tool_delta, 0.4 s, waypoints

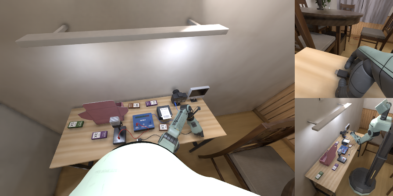R 456 853 337, 49 87 8, 16 0 -99, 20, tips 22 29 128, 23 84 130, 8 52 90, -13 49 80. Base. Camera 852, 0 77 64, 100 0 0

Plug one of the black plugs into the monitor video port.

R499499503500500500492t500505500i500494500m500501500r500500500 B500500500
